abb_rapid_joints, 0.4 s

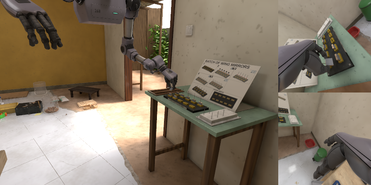R joints -25 96 92 -51 37 142, 454 -448 374, -8 16 -98, 93 37 -1, 96, tips 15 -12 123, 26 105 124, 5 106 125, -16 106 122, -40 102 103. L joints -28 9 103 -16 -34 6, 332 367 62, 10 33 -94, -99 10 -8, 10, tips 15 -28 124, 22 -62 125, 5 -44 63, -12 -42 56, -28 -39 51. Torso joints 630. Base. Camera 1041 -566 384, -72 62 -30, 65 76 1
T_ROB_R: MoveAbsJ [-24.5,96.2,92.0,-51.3,37.4,142.0], vmax, fine, tool0;
T_ROB_R: g_MoveTo 96.0;
T_ROB_R: Set_thumb [15.0,-12.1,123.1];
T_ROB_R: Set_index [25.9,105.4,124.4];
T_ROB_R: Set_middle [5.0,106.3,125.3];
T_ROB_R: Set_ring [-16.1,106.2,121.7];
T_ROB_R: Set_little [-39.7,102.0,103.2];
T_ROB_L: MoveAbsJ [-27.6,8.9,103.2,-16.3,-34.1,5.7], vmax, fine, tool0;
T_ROB_L: g_MoveTo 9.9;
T_ROB_L: Set_thumb [14.6,-28.2,123.9];
T_ROB_L: Set_index [21.8,-62.4,125.1];
T_ROB_L: Set_middle [5.0,-43.8,62.9];
T_ROB_L: Set_ring [-11.7,-42.0,56.4];
T_ROB_L: Set_little [-27.6,-39.4,51.3];
Set_torso [630.2];
Set_base [0.0,0.0,0.0];

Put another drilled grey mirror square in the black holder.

T_ROB_R: MoveAbsJ [-24.5,96.2,92.0,-51.2,37.4,141.9], vmax, fine, tool0;
T_ROB_R: Set_thumb [15.0,-12.0,123.1];
T_ROB_L: MoveAbsJ [-17.9,-2.1,86.9,-61.6,-27.9,26.2], vmax, fine, tool0;
T_ROB_L: g_MoveTo 0.0;
T_ROB_L: Set_thumb [16.9,-39.1,121.0];
T_ROB_L: Set_index [20.9,-52.0,121.6];
T_ROB_L: Set_middle [5.0,-43.9,62.8];
T_ROB_L: Set_ring [-11.4,-41.2,56.9];
T_ROB_L: Set_little [-27.2,-38.9,51.9];
